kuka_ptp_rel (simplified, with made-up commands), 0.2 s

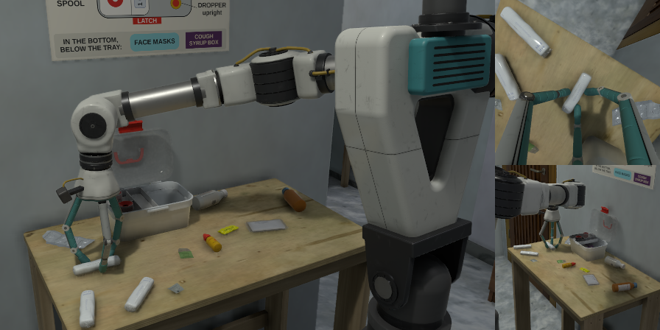R joints 86 -21 -100 44 -92 76 -111, 508 317 13, 0 5 -100, 100 -4 -1, 33, tips 0 -23 200, 19 11 199, -20 11 199. Torso joints 250. Base. Camera -397 578 558, 78 -53 -35, -55 -83 3

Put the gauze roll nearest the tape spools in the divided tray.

PTP_REL {A1 0.10, A2 0.10, A3 0.03, A4 0.28, A5 0.01, A6 0.05, A7 0.17}
GRIP(19.8)
SET_thumb({thumb_x 0.0, thumb_y 3.9, thumb_z -2.1})
SET_index({index_x -5.2, index_y -3.1, index_z -1.8})
SET_middle({middle_x 6.8, middle_y -3.7, middle_z -1.8})
